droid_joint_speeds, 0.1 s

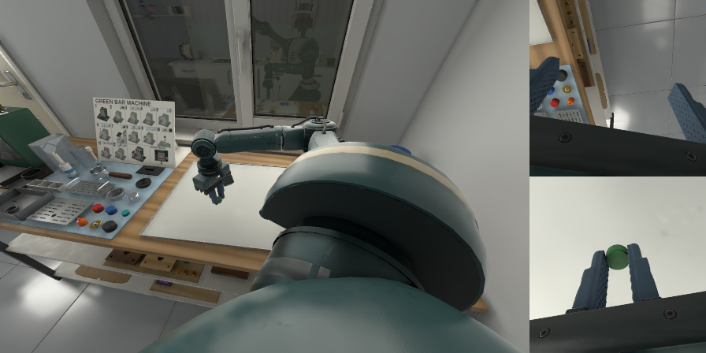R joints 58 69 -65 108 77 -88 38, 416 -352 75, 1 -1 -100, 2 100 -1, 21. L joints 121 13 -99 73 -60 97 -121, 480 31 352, 0 0 -100, 0 100 0, 110. Torso joints 320. Base. Head -60 40. Camera 72 -74 517, 38 -66 -64, -87 -50 0

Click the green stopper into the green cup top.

[-0.18, 0.79, 0.09, 0.26, 0.33, 0.24, -0.27, 0.91, 0.00, 0.00, 0.00, 0.00, 0.00, 0.00, 0.00, 0.00, 0.000, 0.000, 0.000, 0.00, 0.00, 0.00]
